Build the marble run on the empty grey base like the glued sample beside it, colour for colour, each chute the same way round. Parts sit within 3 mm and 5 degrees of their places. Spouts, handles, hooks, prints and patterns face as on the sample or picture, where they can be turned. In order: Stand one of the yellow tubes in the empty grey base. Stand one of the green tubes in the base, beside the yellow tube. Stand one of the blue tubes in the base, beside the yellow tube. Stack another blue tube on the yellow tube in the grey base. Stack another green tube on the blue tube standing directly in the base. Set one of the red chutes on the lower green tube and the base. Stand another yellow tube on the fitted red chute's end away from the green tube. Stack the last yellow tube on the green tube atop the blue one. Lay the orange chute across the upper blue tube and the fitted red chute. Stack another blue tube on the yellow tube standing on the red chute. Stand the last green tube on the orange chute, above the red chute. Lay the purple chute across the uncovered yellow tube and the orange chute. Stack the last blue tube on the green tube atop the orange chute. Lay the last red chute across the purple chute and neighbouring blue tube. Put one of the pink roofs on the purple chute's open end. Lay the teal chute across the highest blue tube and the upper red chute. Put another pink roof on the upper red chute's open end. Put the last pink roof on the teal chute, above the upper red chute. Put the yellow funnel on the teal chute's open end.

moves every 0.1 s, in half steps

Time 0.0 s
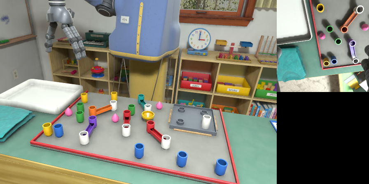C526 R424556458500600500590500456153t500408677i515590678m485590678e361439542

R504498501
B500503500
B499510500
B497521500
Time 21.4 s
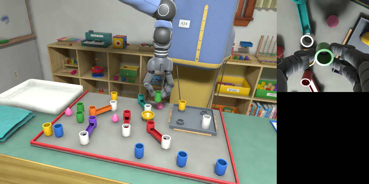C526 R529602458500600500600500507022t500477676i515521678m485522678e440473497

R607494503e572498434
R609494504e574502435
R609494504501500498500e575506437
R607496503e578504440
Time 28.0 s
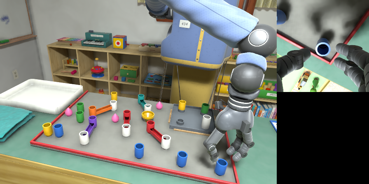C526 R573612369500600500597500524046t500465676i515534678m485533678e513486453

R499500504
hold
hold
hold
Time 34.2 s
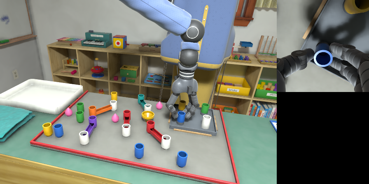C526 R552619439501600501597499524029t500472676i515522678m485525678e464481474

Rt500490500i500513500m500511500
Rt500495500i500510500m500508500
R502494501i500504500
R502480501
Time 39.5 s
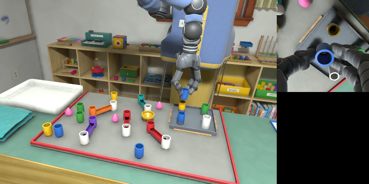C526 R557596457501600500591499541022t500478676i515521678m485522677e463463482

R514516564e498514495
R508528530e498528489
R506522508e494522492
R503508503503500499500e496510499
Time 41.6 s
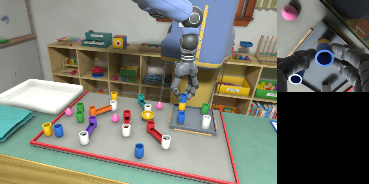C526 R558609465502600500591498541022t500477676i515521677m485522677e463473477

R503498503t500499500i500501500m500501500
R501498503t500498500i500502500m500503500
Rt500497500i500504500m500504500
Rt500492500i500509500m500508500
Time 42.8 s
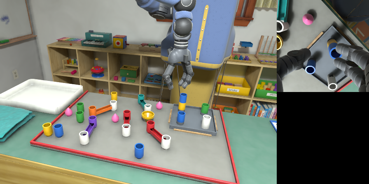C526 R546594465502600501589498545046t500465676i515534678m485533678e454462489

R393502492499482502500e417506573
R394506493499482502500e426506572
R398506494499482502500e430508573
R398506494499482502500e435512572
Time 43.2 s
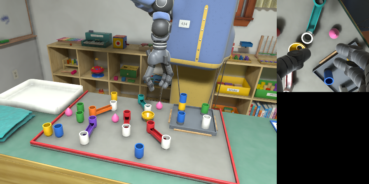C526 R524596463502600501582498557046t500465676i515534678m485533678e437463505

R394506495499480504500e438512574
R394506495499482504500e443514571
R396506495499482502500e447514573
R396504494499482502500
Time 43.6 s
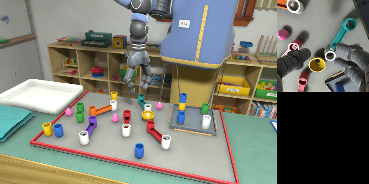C526 R501598462502600501574498568046t500465676i515534678m485533678e425465521

R396506494499482502500
R396506494499482502500
R394504493499482504500e466512562
R394504495499480504500e471508558
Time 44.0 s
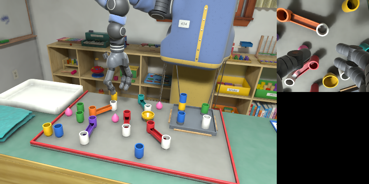C526 R478599461501600500564499577046t500465676i515534678m485533678e416469535

R396504495499480504500e475508555
R396506495499482502500
R396506495499482502500
R396504494499482502500e468544548
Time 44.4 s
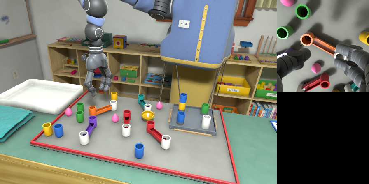C526 R455601460501600500552499585046t500465676i515534678m485533678e411471547

R396504494499482504500e472546543
R404518496499486504500e481536529
R421534496499490502500e489526513
R448544497
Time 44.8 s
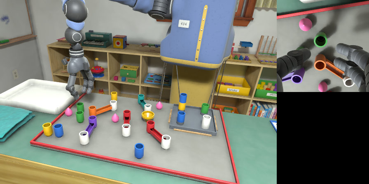C526 R436607459501600500544499590046t500465676i515534678m485533678e406478554

R477544498
R498528499
R504510501
hold
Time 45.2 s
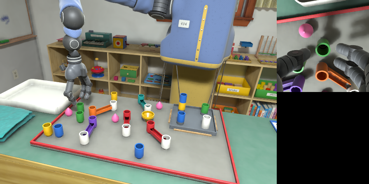C526 R434612459501600500544499590046t500465676i515534678m485533678e406482553

R504496501499500502500
hold
hold
hold
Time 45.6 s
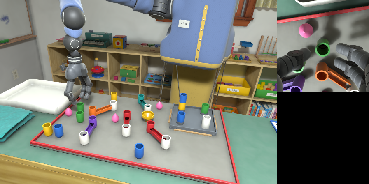C526 R434612459500600500544500590046t500465676i515534678m485533678e406482553

R503510499t500504500i500496500m500496500e494526500
R501526498e490546499
R500536500i500496500e491544495
R502534501t500504501i500496501m500496501e493534495
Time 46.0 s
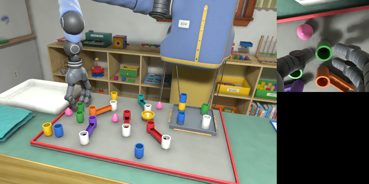C526 R434618458500600500544500590038t500469676i515530678m485530678e404488553

R504524501i500496501m500496501e498518493
R504514501t500504500i500495500m500496500e499510496
R502504501t500505500i500494500m500495500e498508499
Rt500505500i500494500m500494500
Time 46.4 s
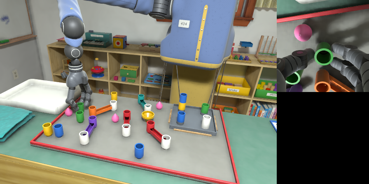C526 R434621458500600500544500590030t500473677i515525678m485526678e404490552

Rt500505500i500494500
Rt500499500i500499500m500499500
R502494501t500510496i500493497m500493497
R504480501t500519492i500485494m500486494
R506458500t500527488i500480492m500481492
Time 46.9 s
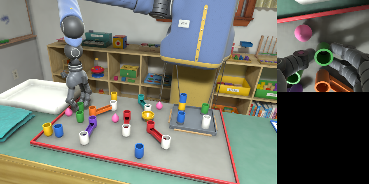C526 R434620459500600500544500590023t500476676i515522678m485522678e404490552

R518432498
R535418495
R565426491t500524490e515462482
R590446485e519466462
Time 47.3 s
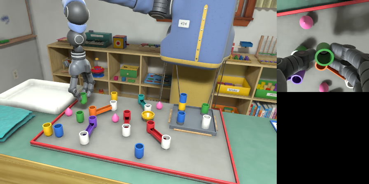C526 R441606457500600500544500590022t500477676i515521678m485521677e406483552

R606466482e523476447
R610480483e523488440
R612488484e527492433
R612488484501500498500e530492432
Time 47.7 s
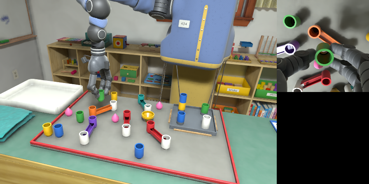C526 R463601453499600500544500590022t500477676i515521678m485521677e411478539

R613488484e533492431
R614488483e535492430
R612490482e540494427
R612488482501500498500e542494428
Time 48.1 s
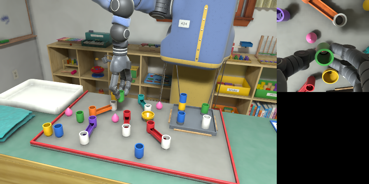C526 R486599449499600500544500590022t500477676i515521678m485521677e420475523

R612488484e547494427
R612488484501500498500e551496427
R612490484e555498426
R612488484e557498429
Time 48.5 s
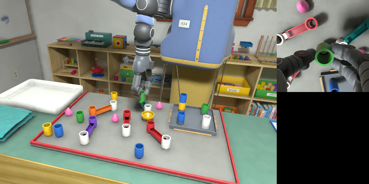C526 R510597446500600501544499590022t500477676i515521678m485521677e431473507

R612488484501500498500e563498429
R612488484e567498430
R612490484e570500431
R612492482e572502434
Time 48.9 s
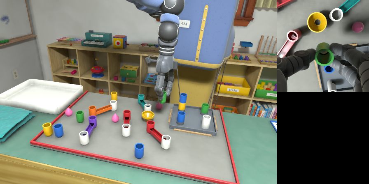C526 R533595442500600502544499590022t500477676i515521678m485521677e446471491

R605500484e570508438
R596508487e567514443
R564522493
R531532496501498498500
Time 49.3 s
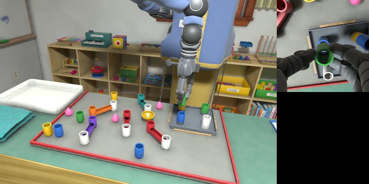C526 R552598438500600502544499590022t500477676i515522678m485521677e460473479

R508522501
hold
R501498503
hold
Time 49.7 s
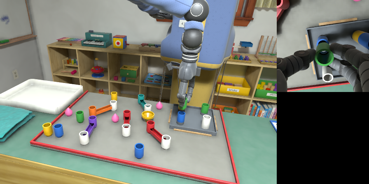C526 R552601438501600502543498590022t500477676i515522678m485521677e461476478

R502500501
R503506499499500502500
R503512499
R502516501
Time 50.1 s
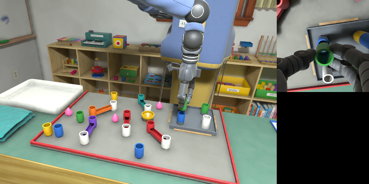C526 R553602438500600502543498590022t500477676i515521678m485521677e461477477

R502516501499502502500
R502516501
R502514501
R502514501
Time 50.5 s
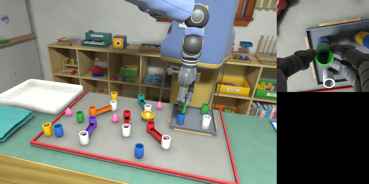C526 R552606438499600502544499590022t500477676i515522678m485521677e462479476

R502516501
R504518501
R502520501
R502516501
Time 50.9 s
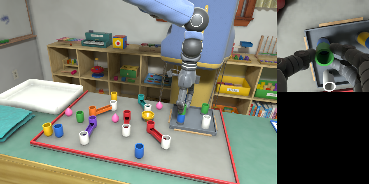C526 R552609438499600502544499590022t500477676i515521677m485521677e462482475

hold
hold
R502504501t500512496i500490497m500491497
R501498503t500499500i500499500m500499500
R501496503t500498500i500501500m500501500
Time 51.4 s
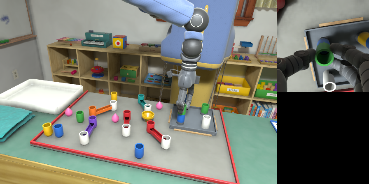C526 R552609438499600502544499590023t500476676i515522678m485522677e462482475

Rt500498500i500502500m500502500
Rt500497500i500504500m500504500
Rt500492500i500509500m500508500
Rt500494500i500506500m500505500
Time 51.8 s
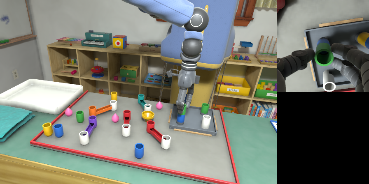C526 R552609438499600502544499590029t500473676i515525678m485525677e462481475

R504488501i500504500m500504500e501490503
R504474501
R499452496
R493432491500504500500t500500501m500501501
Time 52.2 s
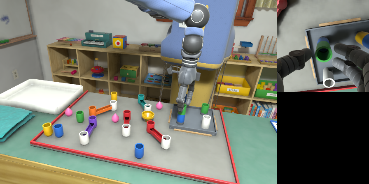C526 R552604438499600501544499590040t500468676i515530678m485530677e462477476

R475438474500516500500
R453468454500530500500e473490522
R437498438500540500500e471514515
R431516431500544500500e471526511
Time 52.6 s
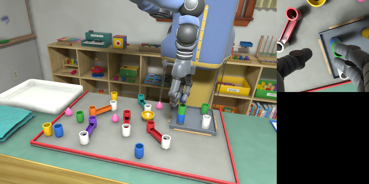C526 R543596429500600501560499580040t500468677i515530678m485531678e457474481

R431524431497544501500e474532508
R432524434497544501500e477532507
R441532444497540501500e483538500
R454548456497534501500e487544495
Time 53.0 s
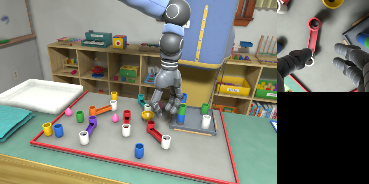C526 R528602415501600501582499557040t500468677i515530678m485531678e452481482

R473554474497522501500
R489546488
R501528498
hold
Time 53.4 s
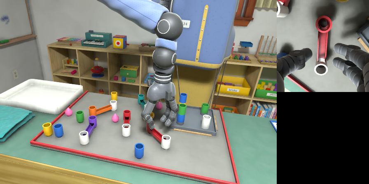C526 R524612412501600501587499549040t500468677i515530678m485531678e451488481

hold
hold
R502502501t500502500i500499500m500499500
R502518501t500506500i500495500m500494500
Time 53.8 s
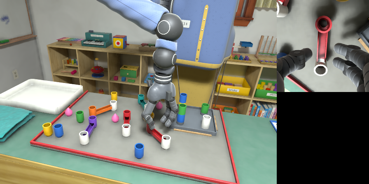C526 R524612412500600500587500549040t500468677i515530678m485531678e451488481

R502536501
R502546501t500506500i500495500m500494500
R502546501t500506500i500495500m500494500
R502534501t500506500i500495500m500494500
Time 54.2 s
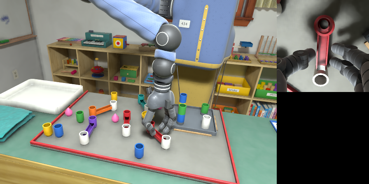C526 R524621411500600500587500549026t500476677i515524678m485524678e451494479

R502522501t500506500i500495500m500494500
R502508501t500501500i500495500m500498500e503504497
Rt500506498i500497499m500496498
Rt500515493i500490496m500488495
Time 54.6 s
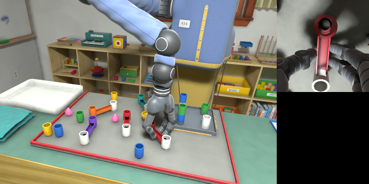C526 R524624411500600500587500549021t500478677i515521678m485521679e452495479

R502500501t500525488i500483493m500482492
R502496501t500526487i500481492m500480492
R502480501t500525489
R504458501
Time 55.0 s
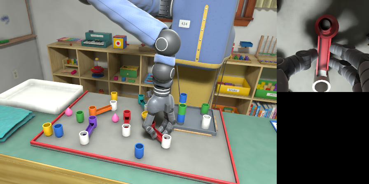C526 R524623411500600500587500549018t500480676i515521677m485520678e452494479

R509428505499498502500
R516410510500490500500
R527410514500470500500e509440510
R533428520502450501500e518442504
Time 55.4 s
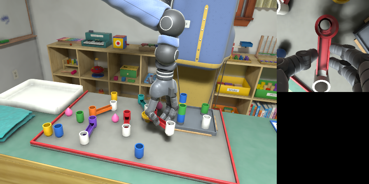C526 R527607413500600499582500557018t500480676i515521677m485520678e452484481

R543446523502438501500e524452498
R546460525502434501500e522460497
R551474529502434501500e526468492
R555482532503434499500e527474490
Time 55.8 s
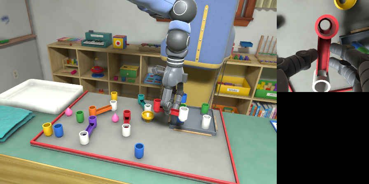C526 R536598418500600500547500588018t500480676i515521677m485520678e457474481

R556488534503434499500
R556492534500434500500
R558494535500434500500
R558492533502434501500
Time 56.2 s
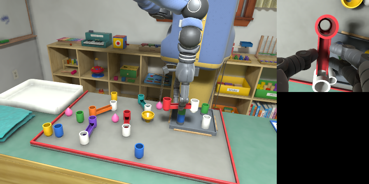C526 R548597425500600501500499600018t500480676i515521677m485520678e464469478

R558492533502434501500e539478484
R558494533503434499500e541476487
R556494534503434499500
R556492534502434501500
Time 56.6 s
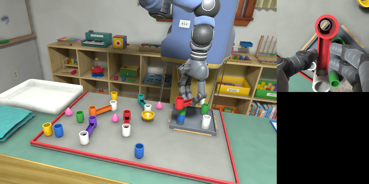C526 R558596431499600502459498591018t500480676i515521677m485520678e473464475

R558492533500434500500
R558494533500434500500
R558496533502434501500e550480485
R558500535502436501500e551480486
